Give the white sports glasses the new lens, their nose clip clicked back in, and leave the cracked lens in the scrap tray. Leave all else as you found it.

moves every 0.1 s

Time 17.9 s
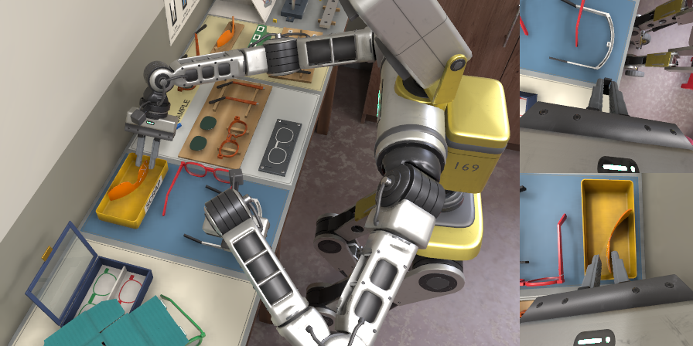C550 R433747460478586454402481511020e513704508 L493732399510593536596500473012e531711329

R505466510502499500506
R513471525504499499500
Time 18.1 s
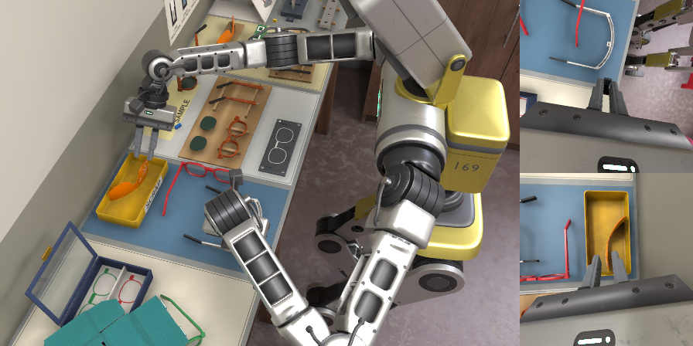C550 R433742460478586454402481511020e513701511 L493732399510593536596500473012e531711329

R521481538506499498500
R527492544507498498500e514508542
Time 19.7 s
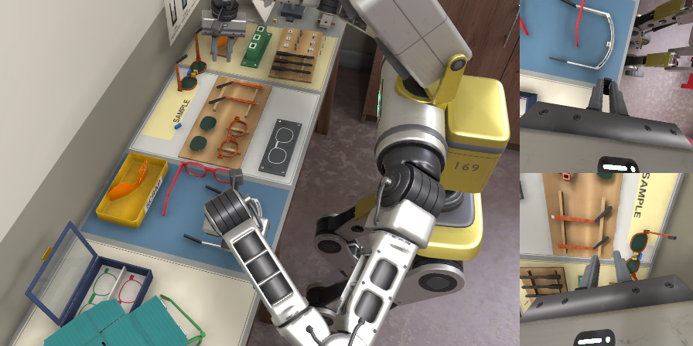C550 R476735545491599490401490494026e549700564 L493732399510593536596500473012e531711329

R510500556507498498500
R508500556507498498500
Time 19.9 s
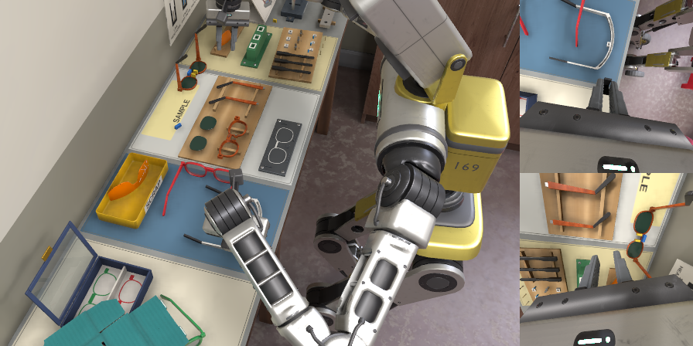C550 R478735557492600495401492492026e552698566 L493732399510593536596500473012e531711329

R505500557507499498500
R502500557508498498500
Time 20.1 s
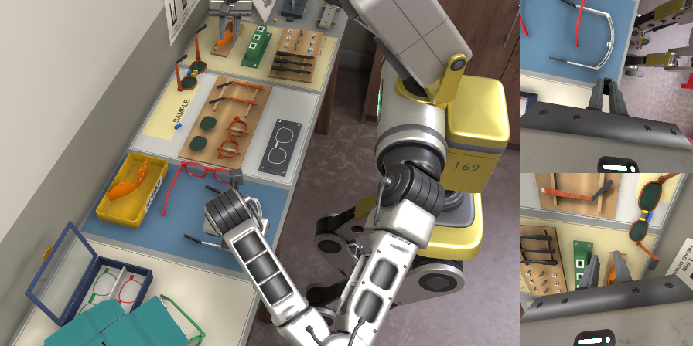C550 R479735567493600499401493490026e553697567 L493732399510593536596500473012e531711329

R500500557508498498500
R499500557507498499500
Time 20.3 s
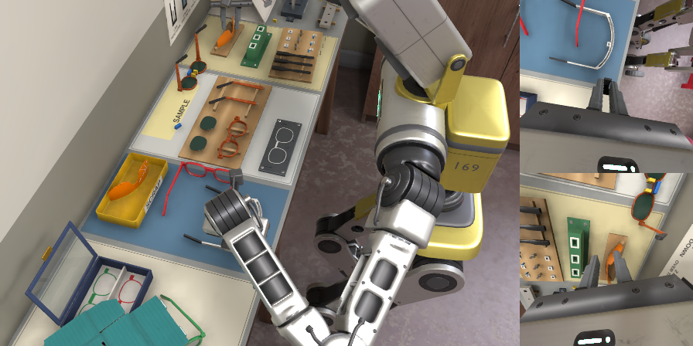C550 R480735582495600505401496488026e552695566 L493732399510593536596500473012e531711329

R498502555507498499500
R499507552508498499500
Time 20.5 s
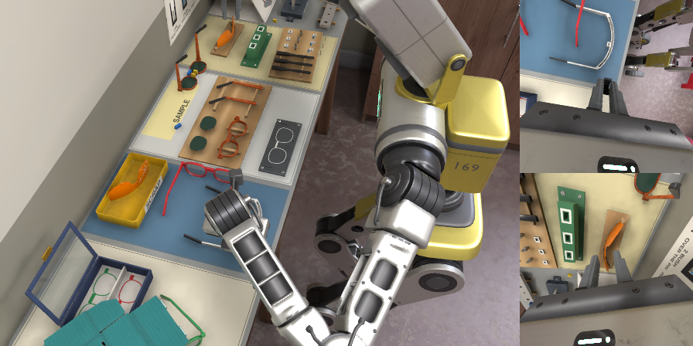C550 R480735591496600508401497487026e549693565 L493732399510593536596500473012e531711329

R500510543507498499500
R502513529505499499500
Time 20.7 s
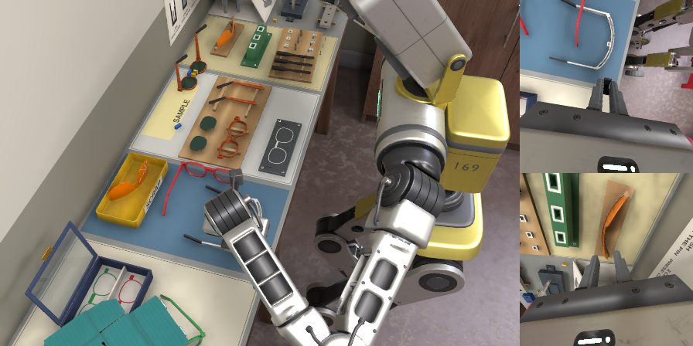C550 R480737602497599514401499486026e546692563 L493732399510593536596500473012e531711329

R501511516
R500506506502500500500
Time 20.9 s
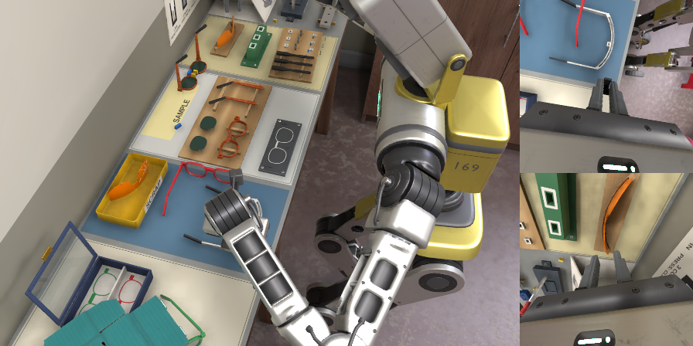C550 R481740607498599516401500485026e544692562 L493732399510593536596500473012e531711329

hold
hold
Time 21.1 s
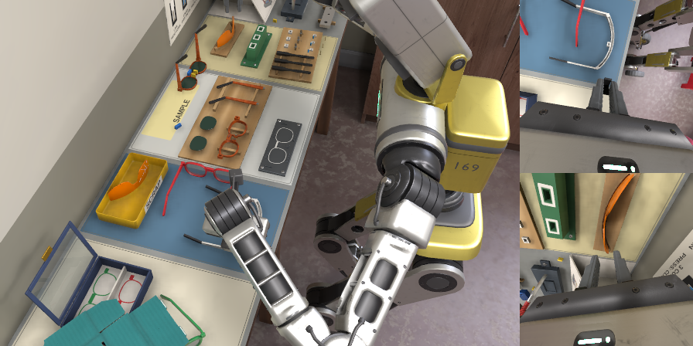C550 R481741608498599517401500485026e544692562 L493732399510593536596500473012e531711329

hold
R500508500
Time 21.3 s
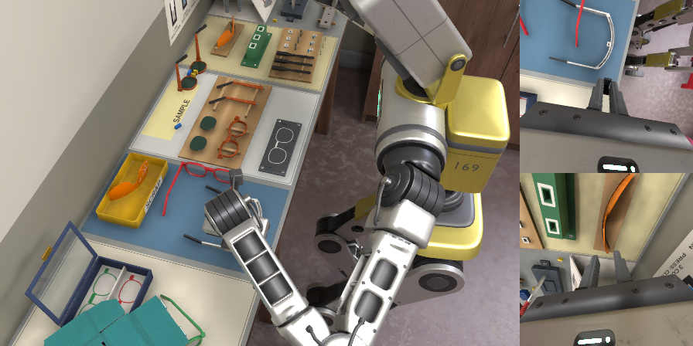C550 R481741608498598517401500485026e544692562 L493732399510593536596500473012e531711329

R500516500
R500522500
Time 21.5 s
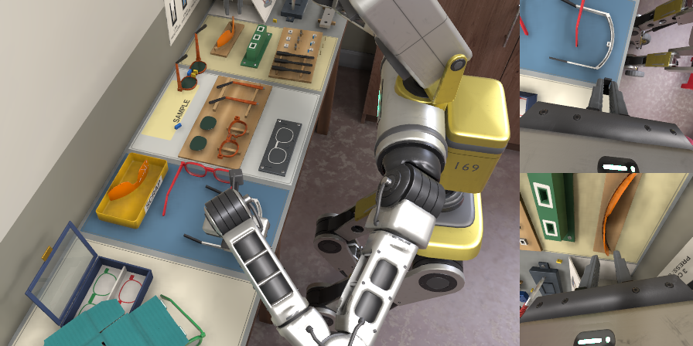C550 R481743608498598517401500485026e544694562 L493732399510593536596500473012e531711329

R499522499
R500519499
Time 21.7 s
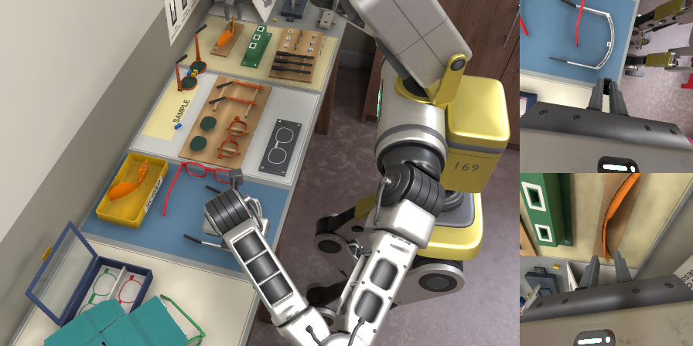C550 R481749608498598517401500485026e544696562 L493732399510593536596500473012e531711329

R500515500
R500508500
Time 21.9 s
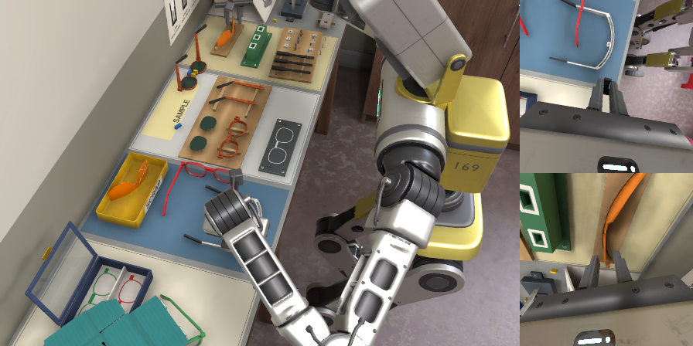C550 R481752608498598517401500485026e544697562 L493732399510593536596500473012e531711329

hold
hold
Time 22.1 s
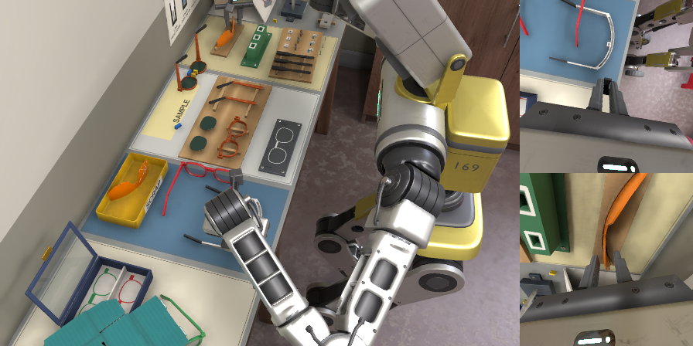C550 R481753608498598517401500485026e544697561 L493732399510593536596500473012e531711329

R500500500500500500474
hold
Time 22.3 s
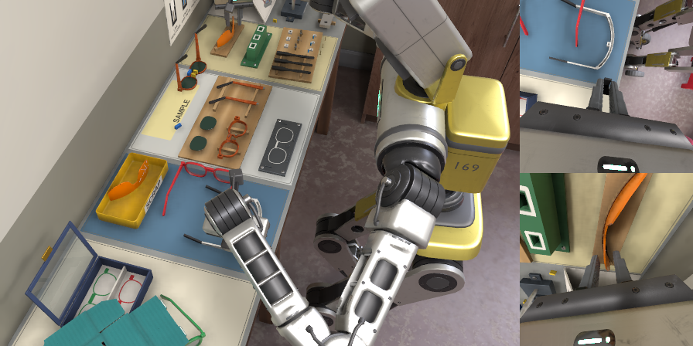C550 R481753608498598517401500485011e544697561 L493732399510593536596500473012e531711329

R500500500
hold
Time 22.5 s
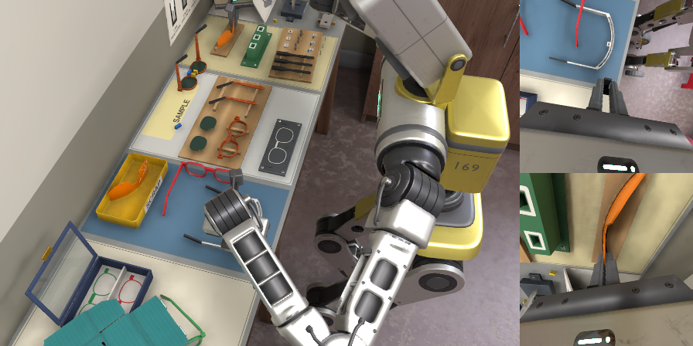C550 R481753608497598517401500485002e544697561 L493732399510593536596500473012e531711329

hold
hold
R500493500
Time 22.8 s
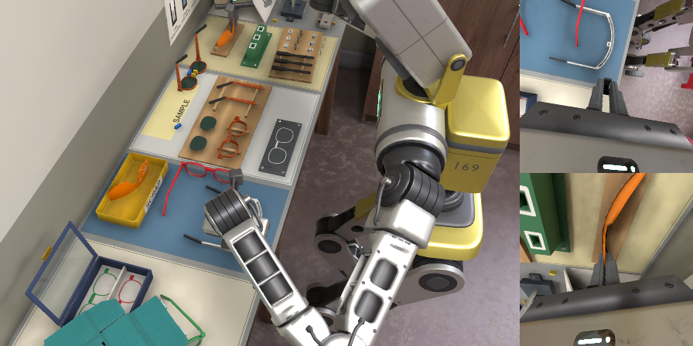C550 R481753608498598517401500485002e544697561 L493732399510593536596500473012e531711329

R500487500
R500482500
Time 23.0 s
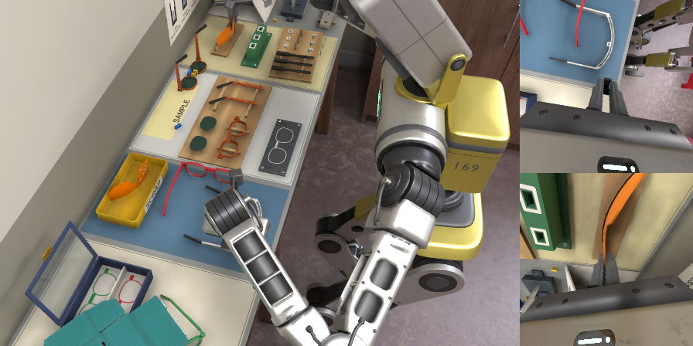C550 R481749608497598517401500485002e544696562 L493732399510593536596500473012e531711329

R501483500
R500489500
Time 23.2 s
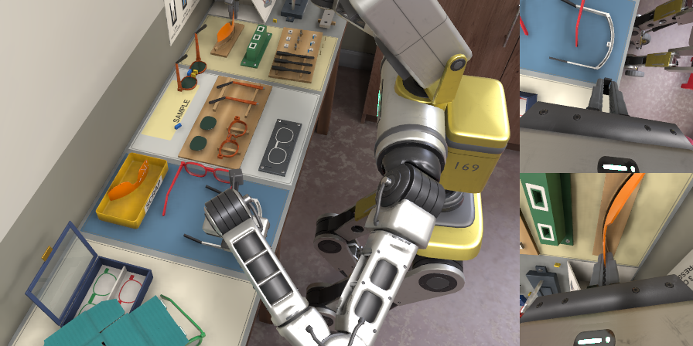C550 R481746608497598517401500485002e545695562 L493732399510593536596500473012e531711329

R500496500
hold
hold
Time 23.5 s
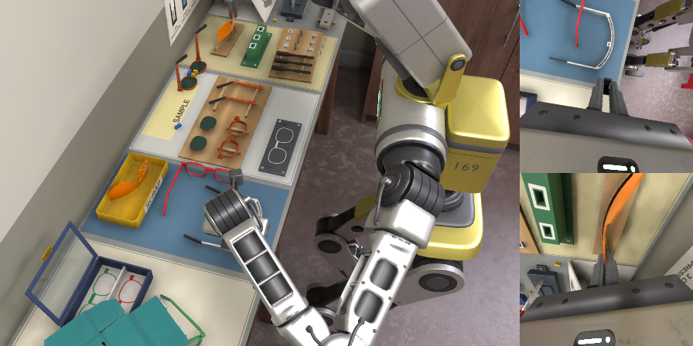C550 R481745608498598517401500485002e545694562 L493732399510593536596500473012e531711329

R501491493
R502482484
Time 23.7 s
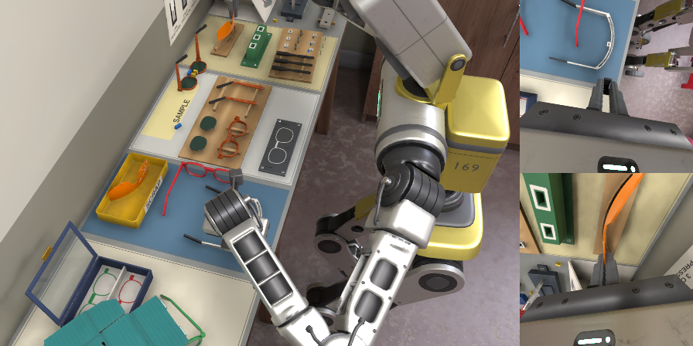C550 R481744607498598517401500485002e546694563 L493732399510593536596500473012e531711329

R503475472 L500500500
R505472462
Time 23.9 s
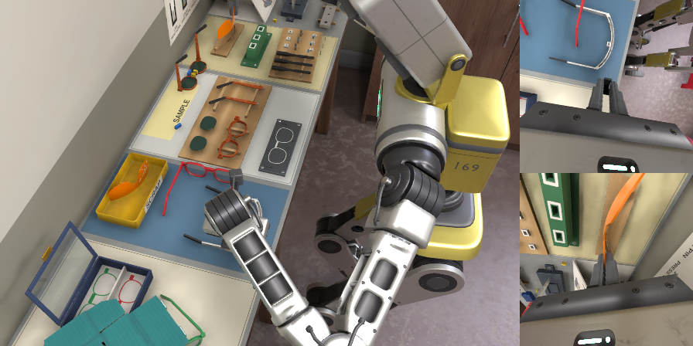C550 R481740603497598518401500485002e549693565 L493732399510593536596500473012e531711329

R506476454
R507482448499499500500
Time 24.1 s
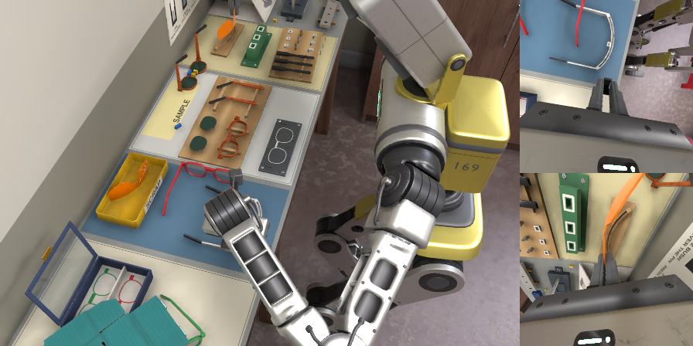C550 R482734594497598518401500485002e553693567 L493732399510593536596500473012e531711329

R507490445
R507496444
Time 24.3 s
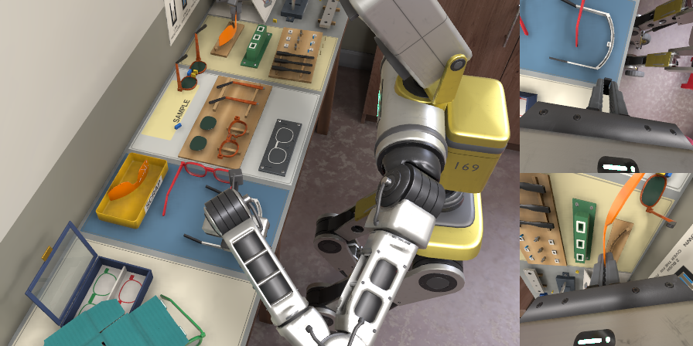C550 R484730580497598518401499484002e556693568 L493732399510593536596500473012e531711329

R507500444
R507501444
